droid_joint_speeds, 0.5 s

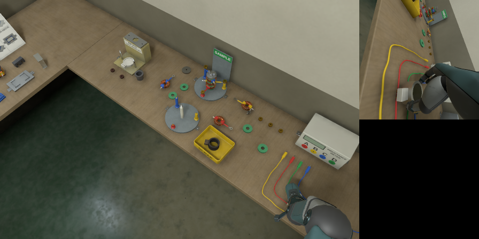R joints 70 89 77 -31 -39, 253 -564 37, -28 -34 -90, 77 -64 0, 32, tips 15 13 125, 16 75 125, 6 45 63. Torso joints 936. Base. Camera 286 3 1279, 42 -32 -85, -66 -75 -5

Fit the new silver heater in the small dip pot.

[0.00, -0.41, 0.41, 0.00, 0.00, 0.83, 0.000, 0.000, 0.000, 0.000, 0.000, 0.000, 0.000, 0.000, 0.000, 0.000, 0.000, 0.000, 0.000]
